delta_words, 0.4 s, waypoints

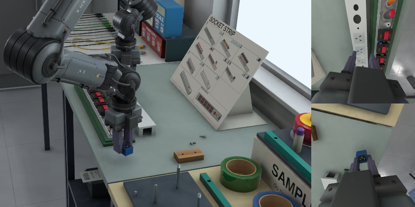R -56 739 1211, 0 100 1, -75 1 -66, 27. L -70 679 1526, 0 100 0, -99 0 -13, 41. Base. Camera 786, 2 44 90, 100 -5 0

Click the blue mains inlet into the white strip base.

R right 23 up 12 away 28 ccw 36 close 27 L up 1 tipaway 0 B500500500
